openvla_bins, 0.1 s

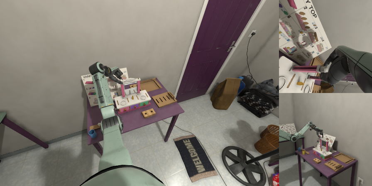R -150 -100 862, 57 52 64, -11 -72 68, 13, tips 19 34 148, 21 77 150, 9 54 77, -14 51 68. Base. Head -23 43. Camera 805, 0 -73 -69

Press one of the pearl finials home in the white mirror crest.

128 128 128 128 128 128 34 128 128 128 128 128 128 128 128 129 128 128 129 128 128 128 128 128
